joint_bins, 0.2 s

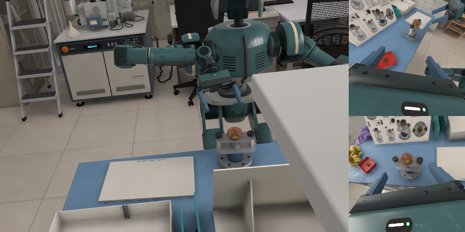R joints 117 57 -102 140 -126 70 81, 451 -149 177, 80 17 -58, 21 -98 0, 110. L joints 41 47 -5 110 -78 85 -29, 463 206 205, 32 -83 -46, -94 -34 -4, 110. Torso joints 314. Camera 1476 -317 719, -88 0 -48, 6 99 -10

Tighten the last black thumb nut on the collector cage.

done
